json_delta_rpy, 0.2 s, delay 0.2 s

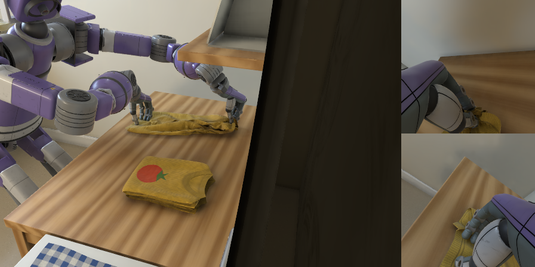R 311 221 15, 0 2 -100, -3 100 2, 28, tips 15 25 124, 21 68 125, 4 69 125, -13 64 122. L 663 293 61, 0 0 -100, -62 -78 0, 0, tips 15 -37 125, 21 -51 126, 3 -47 126, -13 -47 122. Base. Camera 947 -734 592, -32 81 -49, 92 39 3

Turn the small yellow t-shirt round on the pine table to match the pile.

{"right": {"grip": 0.30}, "left": {"position": {"x": 3.1, "y": -7.9, "z": -10.1}, "rotation": {"roll": 0.0, "pitch": 0.1, "yaw": 1.8}}}
